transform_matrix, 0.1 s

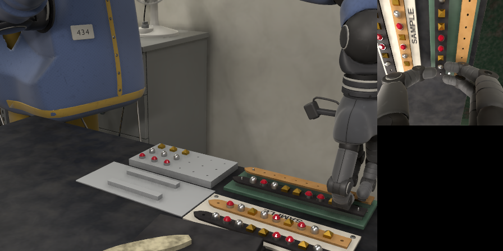R 1026 -133 35, 0 0 -100, -14 99 0, 13, tips 0 -19 159, 15 17 160, -15 17 160. Base. Camera 1312 -801 396, -66 68 -32, 72 70 0
matrix: -0.990 -0.142 0.004 1.026 -0.142 0.990 0.004 -0.133 -0.004 0.004 -1.000 0.035; gripper: 0.013; thumb: 0.000 -0.019 0.159; index: 0.015 0.017 0.160; middle: -0.015 0.017 0.160
base: 0.000 0.000 0.000

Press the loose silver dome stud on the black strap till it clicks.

matrix: -0.990 -0.143 0.003 1.020 -0.143 0.990 0.004 -0.123 -0.004 0.004 -1.000 0.038; index: 0.015 0.017 0.161; middle: -0.015 0.016 0.160
